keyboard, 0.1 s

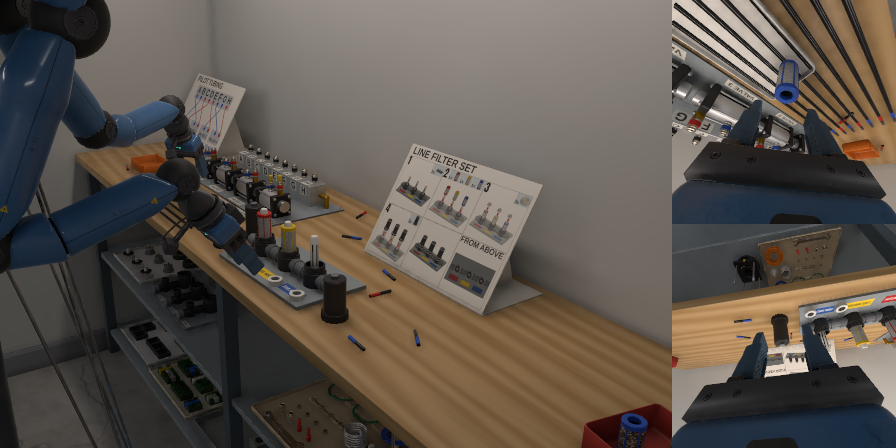R -166 545 1244, 46 82 33, -58 0 81, 49. L -418 599 2026, 15 91 38, -93 0 36, 60. Base. Camera 711, 0 35 94, 100 0 0

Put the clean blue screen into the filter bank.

-
